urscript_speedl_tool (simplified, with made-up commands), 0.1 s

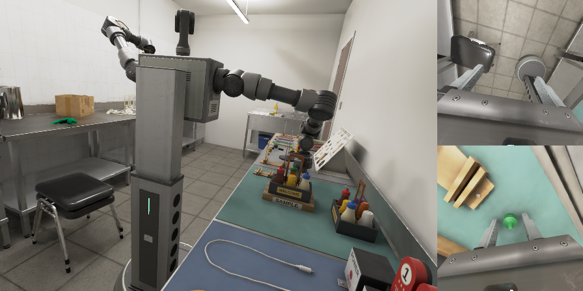R 494 446 1081, 5 100 -7, 78 0 63, 49. L -501 75 1578, 0 100 0, 94 0 -34, 110. Base. Camera 462, 3 27 96, 99 -10 0

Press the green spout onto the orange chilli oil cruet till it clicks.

right: speedl(in_tool([0.000, 0.000, -0.004, 0.00, 0.00, 0.00]), a=5)
right: rq_move(234)
left: speedl(in_tool([0.000, 0.000, 0.000, 0.00, 0.00, 0.00]), a=5)
left: rq_move(0)
set_base([0.000, 0.000, 0.00])
